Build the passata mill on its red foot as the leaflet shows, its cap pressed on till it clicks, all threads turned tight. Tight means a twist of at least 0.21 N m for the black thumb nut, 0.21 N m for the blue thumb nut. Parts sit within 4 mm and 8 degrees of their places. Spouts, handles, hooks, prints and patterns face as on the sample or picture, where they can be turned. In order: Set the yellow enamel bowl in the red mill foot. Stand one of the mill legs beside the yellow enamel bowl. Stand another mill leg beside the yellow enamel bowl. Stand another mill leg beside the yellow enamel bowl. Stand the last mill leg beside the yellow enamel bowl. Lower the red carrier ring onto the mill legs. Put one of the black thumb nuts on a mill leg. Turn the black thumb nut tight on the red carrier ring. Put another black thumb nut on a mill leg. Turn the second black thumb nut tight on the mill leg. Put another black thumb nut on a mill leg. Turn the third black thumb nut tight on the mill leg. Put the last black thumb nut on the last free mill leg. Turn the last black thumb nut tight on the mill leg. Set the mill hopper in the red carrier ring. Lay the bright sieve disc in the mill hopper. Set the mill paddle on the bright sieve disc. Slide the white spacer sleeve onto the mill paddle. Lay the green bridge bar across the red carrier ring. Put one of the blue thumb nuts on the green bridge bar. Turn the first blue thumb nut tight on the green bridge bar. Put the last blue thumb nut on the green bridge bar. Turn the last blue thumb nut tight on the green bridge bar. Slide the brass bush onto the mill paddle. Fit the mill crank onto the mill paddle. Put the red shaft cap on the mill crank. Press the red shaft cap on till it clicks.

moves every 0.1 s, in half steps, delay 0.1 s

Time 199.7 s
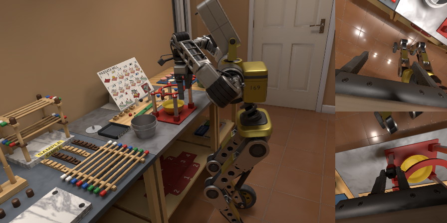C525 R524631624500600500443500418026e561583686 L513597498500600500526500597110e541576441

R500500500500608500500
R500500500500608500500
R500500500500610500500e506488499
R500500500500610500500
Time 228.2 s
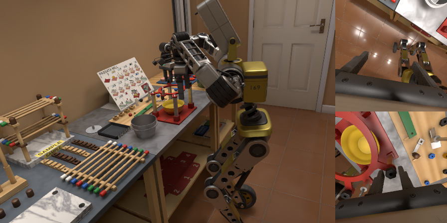C525 R492631643500600500425500566036e553578682 L513597498500600500526500597110e541575440

R500500500500392500500
R500500500500390500500
R500500500500390500500
R500500500500392500500e498504500
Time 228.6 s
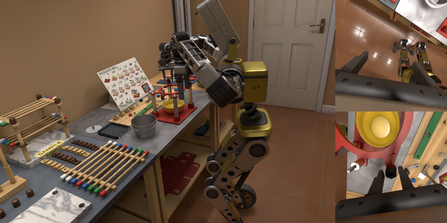C525 R492631643500600500401500488036e553580682 L513597498500600500526500597110e541575440

R500500500500392500500
R500500500500390500500
R500500500500392500500
R500500500500402500500e498502500
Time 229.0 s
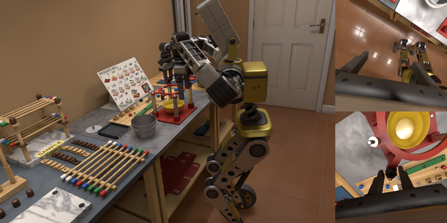C525 R492631643500600500442500419036e552581683 L513597498500600500526500597110e541576441

R500500500500418500500
R500500500500450500500
hold
hold
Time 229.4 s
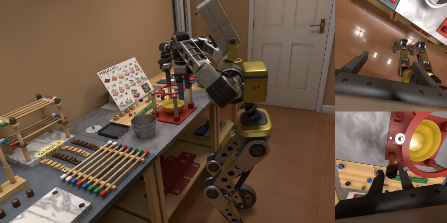C525 R492631643500600500488500401036e552582683 L513597498500600500526500597110e541576441

hold
R500500500500500500476
hold
hold
hold
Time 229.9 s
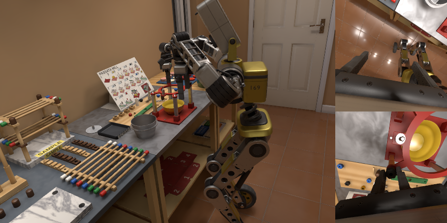C525 R492631643500600500488500401027e552582683 L513597498500600500526500597110e541576441

R500500500500514500500
R500500500500538500500
R500500500500566500500
R500500500500590500500e502490498
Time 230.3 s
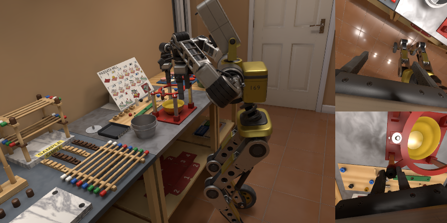C525 R492631643500600500475500403027e552582683 L513597498500600500526500597110e541576441

R500500500500604500500
R500500500500608500500
R498500500500610500500
R498500500500610500500e502488498
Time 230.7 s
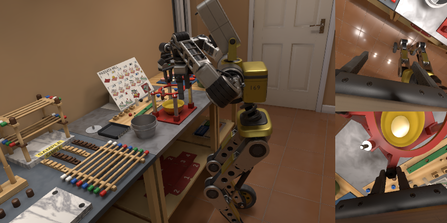C525 R492631643501600500422500438027e552581682 L513597498500600500526500597110e541576441

R500500500502608502500
R500500500502608502500
R500500500500610500500
R498500500500610500500e503488496
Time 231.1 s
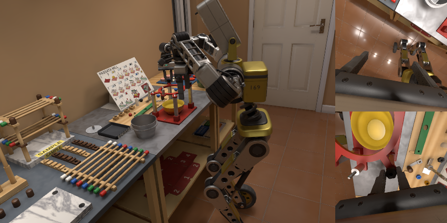C525 R492631643500600500404500526027e553579682 L513597498500600500526500597110e541575440

R498500500502608500500
R500500500502608500500
R500500502500610502500
R500500502500610502500e504488499
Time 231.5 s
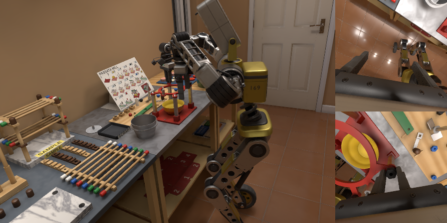C525 R492631643500600500455500589027e553577682 L513597498500600500526500597110e541576441

R498500500502610500500
R498500500502608500500
R500500502500608500500
R500500502500610500500e503486494
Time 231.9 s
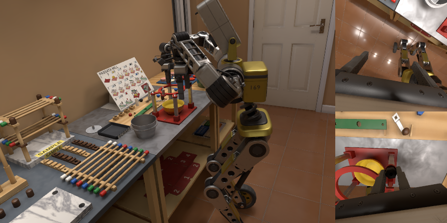C525 R492631643500600500536500593027e553575681 L513597498500600500526500597110e541575440

R500500500502610500500
R500500500502608500500
R500500502500608500500
R500500502500610500500e501484494
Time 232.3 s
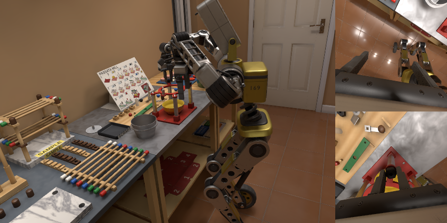C525 R492631643499600500593501536027e554573680 L513597498500600500526500597110e541576441

R500500500500598500500
R500500500500578500500
R500500500500550500500
R500500500500522500500
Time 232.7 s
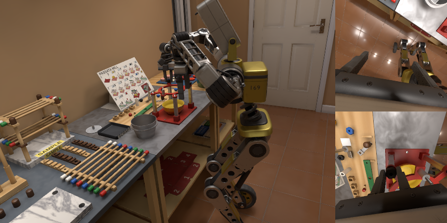C525 R492631643499600500594501465027e554570679 L513597498500600500526500597110e541575441

hold
hold
R500500500500500500510
R500500500500500500509
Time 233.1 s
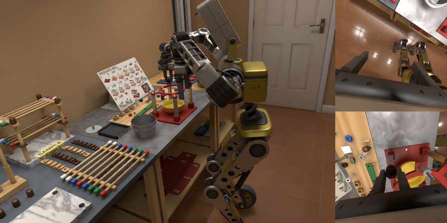C525 R492631643500600500590501456027e554570679 L513597498500600500526500597110e541576441

hold
hold
R500500500500494500500
R500500500500464500500
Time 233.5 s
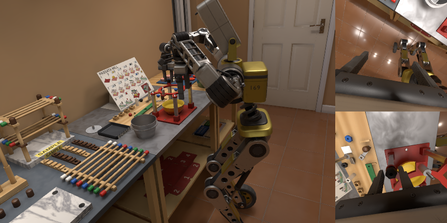C525 R492631643500600500590501456036e554570679 L513597498500600500526500597110e541576441

R500500500500430500500
R500500500500408500500e498506502
R500500500500396500500
R500500500500392500500
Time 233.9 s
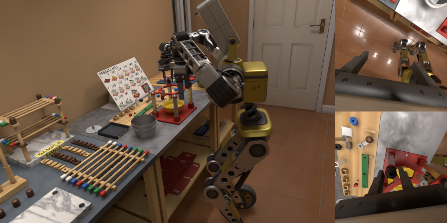C525 R492631643499600500600501501036e554572680 L513597498500600500526500597110e541575441

R500500502500392500500
R500500502500392500500e498508502
R500500500500390500500
R500500498500390500500
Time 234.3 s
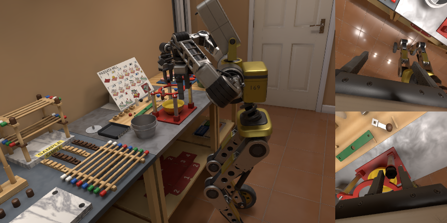C525 R492631643500600500567500574036e554574681 L513597498500600500526500597110e541576441

R500500500500392500500
R500500500500392500500e500506502
R500500500500392500500
R500500500500390500500
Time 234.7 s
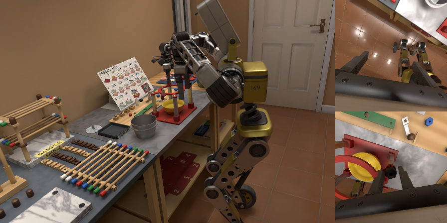C525 R492631643500600500490500599036e553576681 L513597498500600500526500597110e541576441

R500500500500390500500
R500500500500392500500e500504502
R500500500500392500500
R500500500500392500500
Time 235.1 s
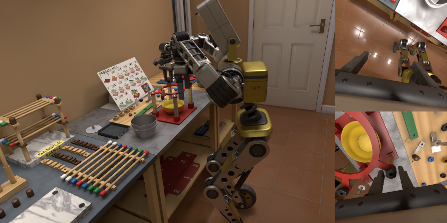C525 R492631643500600500419500559036e553578682 L513597498500600500526500597110e541575441

R500502500500392500500
R500500500500390500500e500502500
R500500500500390500500
R500500500500392500500
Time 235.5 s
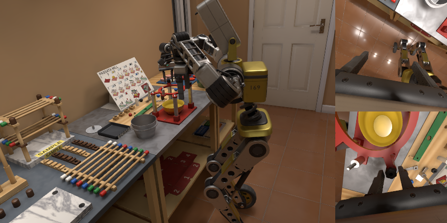C525 R492631643500600500402500480036e553580682 L513597498500600500526500597110e541576440

R500500500500392500500
R500500500500390500500e498504500
R500500500500392498500
R500500500500402498500
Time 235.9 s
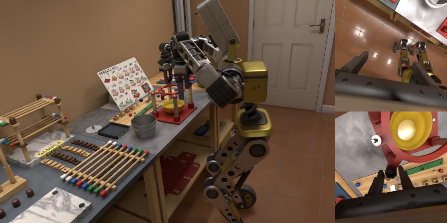C525 R492631643500600500449500414036e552582683 L513597498500600500526500597110e541576441

R500500500500418500500
R500500500500450500500
hold
hold
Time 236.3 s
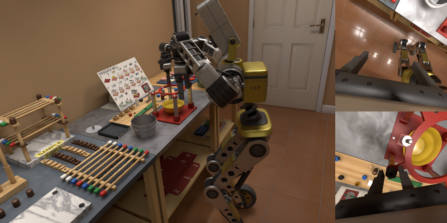C525 R492631643500600500504500400036e552583683 L513597498500600500526500597110e541576441

hold
R500500500500500500476
hold
hold
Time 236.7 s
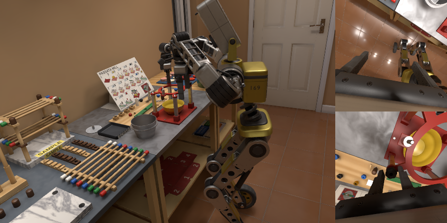C525 R492631643500600500507500400026e552583683 L513597498500600500526500597110e541576441

hold
R500500500500520500500
R500500500500552500500e504492501
R500500500500578502500
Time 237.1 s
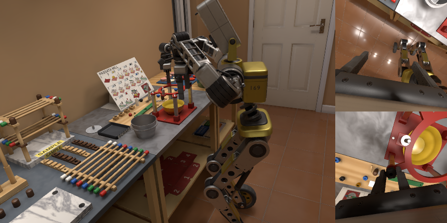C525 R492631643500600500495500400026e552583683 L513597498500600500526500597110e541576441

R500500500500596502500
R500500500500606500500e502492498
R500500500500610500500
R500500500500610500500
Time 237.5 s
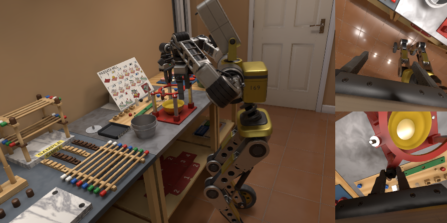C525 R492631643500600500429500430026e552581682 L513597498500600500526500597110e541576441

R500500500500608500500e502490498
R500500500500608500500
R500500500500610500500
R500500500500610500500
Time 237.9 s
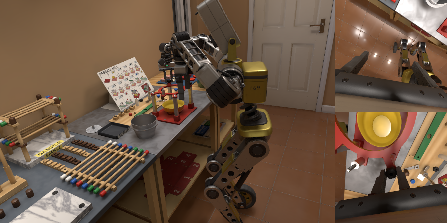C525 R492631643500600500400500505026e552580682 L513597498500600500526500597110e541576441

R500500500500608502500e504488499
R500500500500608502500
R498500500500608500500
R498500502500610500500
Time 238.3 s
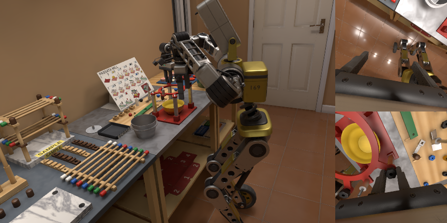C525 R492631643500600500429500570026e553578682 L513597498500600500526500597110e541575440

R500500502500610500500e503488496
R500500502500608500500
R500500500502608500500
R498500500502610500500
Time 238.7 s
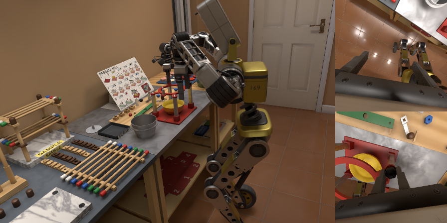C525 R492632643500600500515501599026e554576682 L513597497500600500526500597110e541576441

R498500502500610500500e501486496
R500500502500608500500
R500500500500608500500
R500500500500610500500
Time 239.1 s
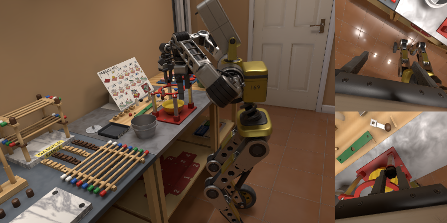C525 R492632643500600500583500556026e554574681 L513597497500600500526500597110e541575440

R500500500500610500500e501484492
R500500500500602500500
R500500500500590500500
R500500500500564500500
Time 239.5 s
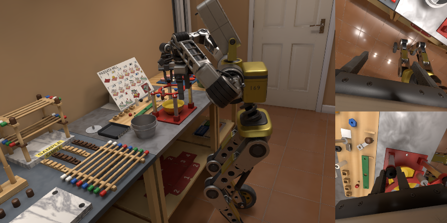C525 R492632643500600500598500479026e554571680 L513597497500600500526500597110e541576441

R500500500500530500500
hold
hold
R500500500500498500510
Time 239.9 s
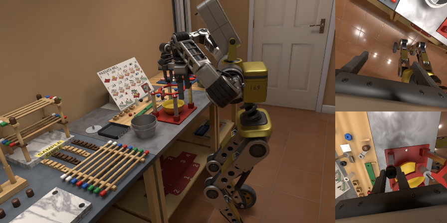C525 R492632643500600500591500459026e554571680 L513597498500600500526500597110e541576441

hold
R500500500500500500500
hold
R500500500500494500500
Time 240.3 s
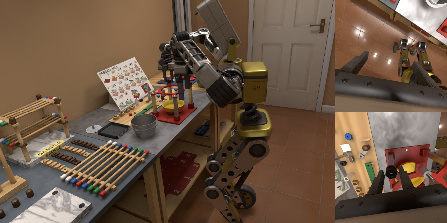C525 R492632643500600500591500460036e554571680 L513597498500600500526500597110e541576441

R500500500500464500500
R500500500500430500500
R500500500500408500500e498506502
R500500502500396500500
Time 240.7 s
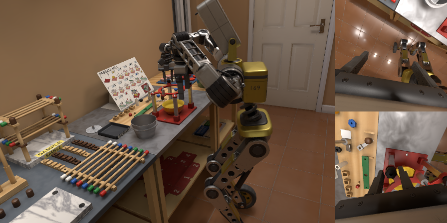C525 R492632643500600500600500495036e554572680 L513597498500600500526500597110e541576441

R500500500500392500500
R500502500500392500500
R500500500500392500500e500506502
R500500500500392500500
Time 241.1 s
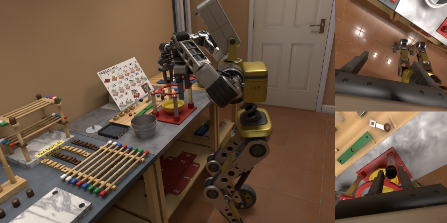C525 R492632643500600500571500570036e554574681 L513597498500600500526500597110e541576441

R498500500500390500500
R500500500500390500500
R500500500500392500500e498506502
R500500500500392500500
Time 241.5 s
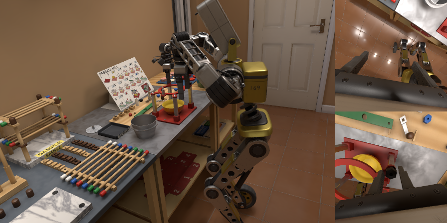C525 R492632643500600500506500600036e553577681 L513597498500600500526500597110e541576441

R500500500500392500500
R500502500500392500500
R500500500500390500500e502504502
R500500500498390500500
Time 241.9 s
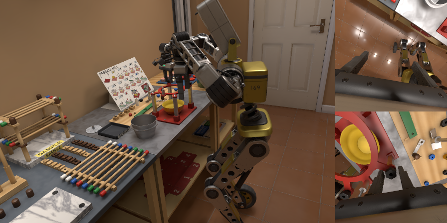C525 R492632643500600500424500564036e553579682 L513597498500600500526500597110e541576441

R500498500498392500500
R500500500500392500500
R500500500500390500500e498502500
R500500500500390500500
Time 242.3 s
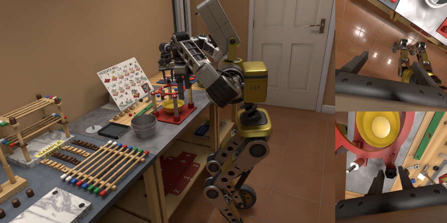C525 R492632643500600500401500486036e552580682 L513597498500600500526500597110e541576441

R500500500500392500500
R500502500500392500500
R500500500500392500500e498502500
R502500500500392500500
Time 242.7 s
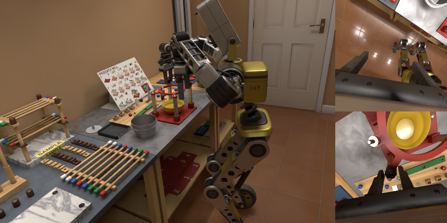C525 R492632643500600500443500418036e552582683 L513597498500600500526500597110e541576441

R500500500500400500500
R500502500500416500500
R500500500500452500500
R500500500500484500500
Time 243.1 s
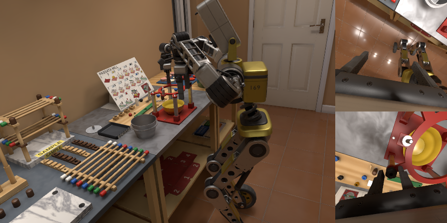C525 R492632643500600500508500400036e552583683 L513597498500600500526500597110e541575441

hold
hold
R500500500500502500476
hold
R500500500500500500500
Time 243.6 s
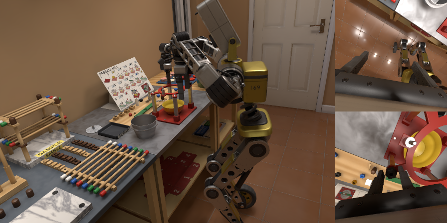C525 R492632643500600500511500401036e552583683 L513597498500600500526500597110e541575440

hold
R500500500500506500500
R500500500500540500500
R500500500500578500500e502490498
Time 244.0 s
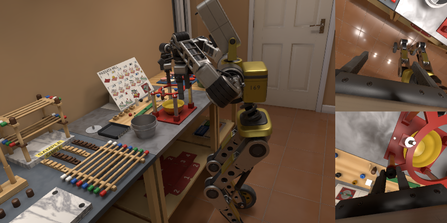C525 R492632643500600500510500401026e552583683 L513597498500600500526500597110e541575440

R500500500500598500500
R500500500500606500500
R500500500500608500500
R500500500500608500500e502490498
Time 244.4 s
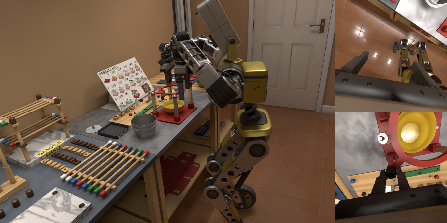C525 R492632643500600500443500418026e552582683 L513597498500600500526500597110e541576441

R500500500500610500500
R500500500500610500500
R500500500500608500500e502490498
R500500500500608500500
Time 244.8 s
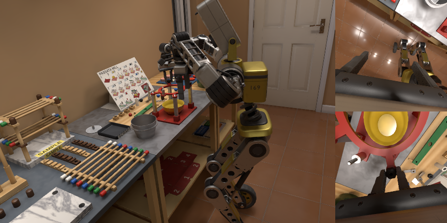C525 R492632643500600500401500487026e552581682 L513597498500600500526500597110e541575441

R500500500500610500500
R500500500500610500500
R500500500500608500500e503488496
R498500500500608500500
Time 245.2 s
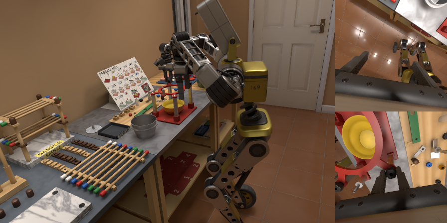C525 R492632643500600499417500556026e553579682 L513597498500600500526500597110e541575440

R498500500500610500500
R500500500500610500500
R500500500500608500500e503486496
R500500500500608500500
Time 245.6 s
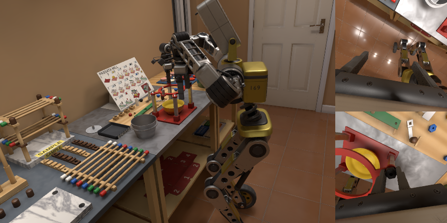C525 R492632643500600500486500599026e553577682 L513597498500600500526500597110e541576441

R500500500500610500500
R498500500500610500500
R498500500500608500500e503486496
R500500502500608500500
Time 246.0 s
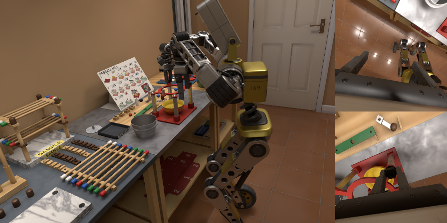C525 R492632643500600500564500577026e554575681 L513597498500600500526500597110e541576441

R500500502500604500500
R500500502500594500500
R500500500500558500500
R498500498500522500500
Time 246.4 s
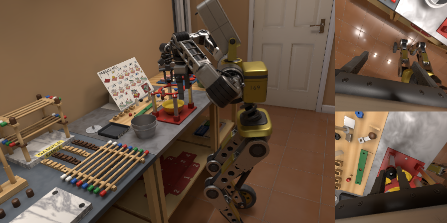C525 R492632643500600500600500502028e554573680 L513597498500600500526500597110e541576441

hold
hold
R500500500500520500500
R500500500500538500500e501490496
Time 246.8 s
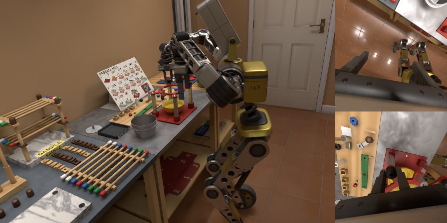C525 R492632643500600500600500492026e554572680 L513597498500600500526500597110e541576441

R498500500500544500500
R498500500500542500500
R498500500500528500500
hold
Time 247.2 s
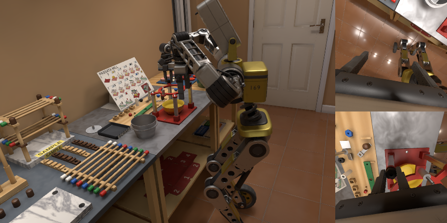C525 R492632643500600500594500467025e554571680 L513597498500600500526500597110e541575441

hold
R498500500500504502511
hold
R500500500500502500500
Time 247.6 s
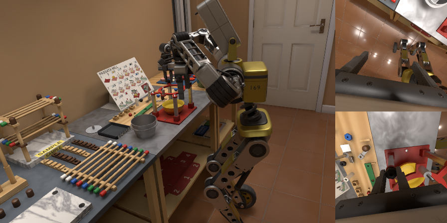C525 R492632643500600501592500460026e554571680 L513597498500600500526500597110e541575441

hold
hold
hold
R500486500
R500470500
